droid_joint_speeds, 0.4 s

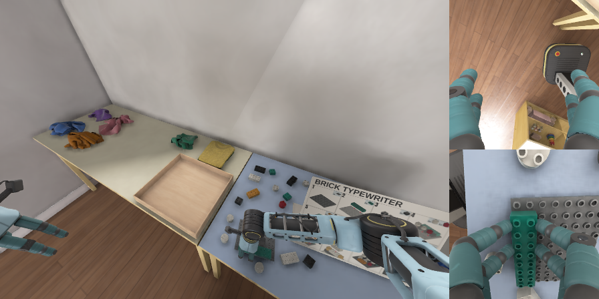R joints 47 35 -94 103 47 -73 94, 337 -98 27, 1 0 -100, 95 -31 1, 24, tips 18 -20 129, 19 20 130, -19 21 130, -19 -20 130. L joints 99 117 -88 131 -87 100 -76, 269 450 338, 0 0 -100, 0 -100 0, 112, tips 19 66 131, 19 -66 131, -19 -66 131, -19 66 131. Torso joints 770. Base. Camera 131 -1 738, 74 -2 -67, -3 -100 0

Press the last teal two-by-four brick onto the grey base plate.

[0.04, 0.05, 0.03, 0.14, 0.03, -0.09, 0.03, 0.75, 0.000, -0.074, 0.034, 0.000, 0.111, 0.072, 0.000, 0.111, 0.072, 0.000, -0.109, 0.069, 0.00, 0.02, 0.00, 0.01, 0.00, 0.00, -0.01, 0.00, 0.000, 0.000, 0.000, 0.000, 0.000, 0.000, 0.000, 0.000, 0.000, 0.000, 0.000, 0.000, 0.000, 0.000, 0.000, 0.000]
